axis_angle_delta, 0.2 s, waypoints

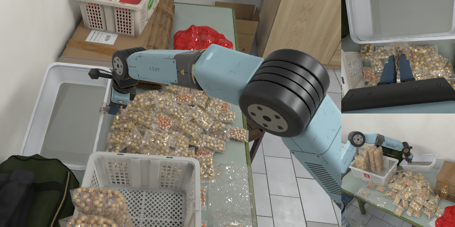R 936 267 211, 30 16 -94, 79 -59 15, 14. Camera 306 596 936, 50 -47 -73, -64 -77 5

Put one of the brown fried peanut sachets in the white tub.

position: 6.9 7.4 -1.8; rotation: -0.42 -0.41 -0.81 1.9; gripper: 1.3
